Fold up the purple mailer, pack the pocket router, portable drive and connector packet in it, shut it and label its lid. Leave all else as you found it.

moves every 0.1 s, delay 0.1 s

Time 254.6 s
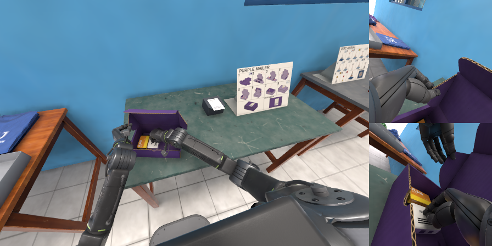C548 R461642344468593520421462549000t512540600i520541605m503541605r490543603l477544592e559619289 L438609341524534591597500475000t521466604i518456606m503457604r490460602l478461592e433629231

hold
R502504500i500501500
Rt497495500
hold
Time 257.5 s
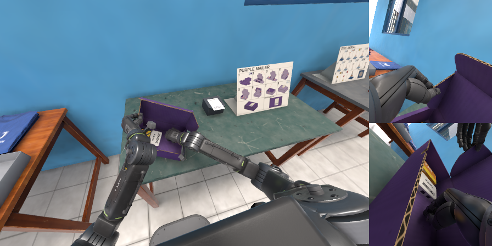C548 R482640345477588541418460541000t512538600i520542605m503540605r490543603l477544592e578616284 L456591341510540591591533475000t523464603i516455606m502458604r490463600l478462591e440627243

R504495499500500510500 L520486498501501508500m503507496e526501503
R504496499500500509500 L518488498501501507500e523501502
R503496499500500508500 L517489498501500507500
R503497499500500507500 L515490498501500506500m501510495
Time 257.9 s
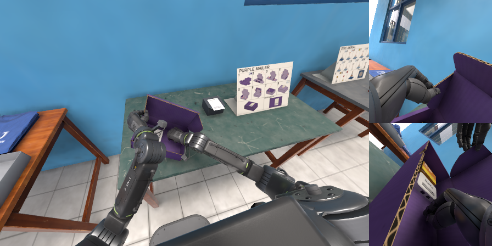C548 R483638345468585541422452540000t512538600i520542605m503540605r490543603l477544592e581616281 L462587341507540591587542475000t523464603i516455606m504457605r490463600l478462591e447627245

R503497499500500506500 L514492498501500505500
R502498499500500505500 L511493498501501504500m500511493
R501499499500500504500 L508495498m498513492
R500499499
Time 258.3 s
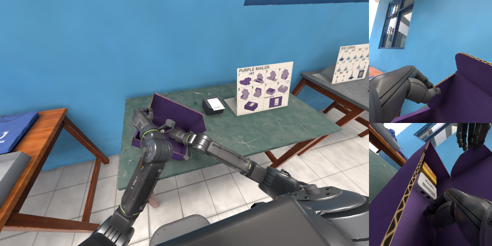C548 R484637345463583541426447540000t512538600i519542605m503540605r490543603l477544592e583616280 L466585341504540592584548475000t523464603i516455606m503457605r490463600l478462591e449626246

L501498498500500500500m502508495
hold
L500499498
hold
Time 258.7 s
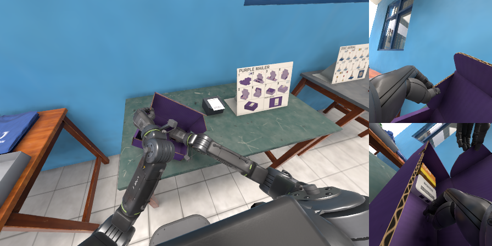C548 R484637345461583541426446540000t512538600i520542605m503540605r490543603l477544592e583616280 L467585340503540591584549475000t523464603i516455606m502457604r490463600l478462591e449626246

hold
R501499495501500502500 L506496498501500501500e495497506
R502498491501500504500 L511494498501500504500e495496510
R503497491501500506500 L515492498501500506500e495495513
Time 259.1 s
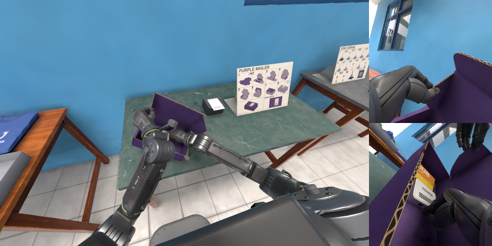C548 R485637344460582541427444540000t512538600i520542605m503540605r490543603l477544592e583617279 L468584340503540592583550476000t523464603i516455606m502457604r490463600l478462591e449626248

R503497493500500506500 L515493498501501506500e497495512
R502497497500500506500 L512494498500501505500e499495510
R502498498 L510495498m502510495e500497507
R501498499500500503500 L505497498500500502500e501498504
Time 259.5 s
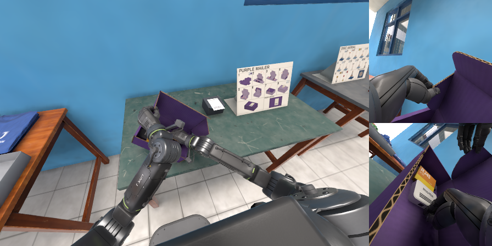C548 R485636342455579541431440540000t512538600i520542606m503540605r490543603l477544592e585617276 L472583340501540592579555475000t523464603i516454606m502457604r490463600l478462591e448624251

hold
L501498499
hold
hold
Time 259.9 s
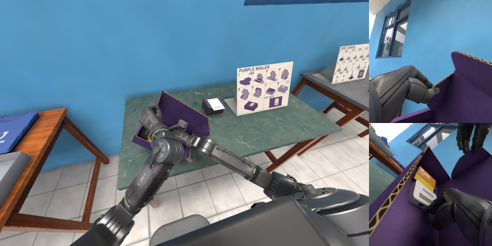C548 R486636342453578541432439540000t512538600i520542606m503540605r490543603l477544592e585617276 L473582340500540592578557475000t522464603i516454606m501458604r490463600l478462591e448624251

Lr499498501
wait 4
R498500499
Rt497499501
hold
hold
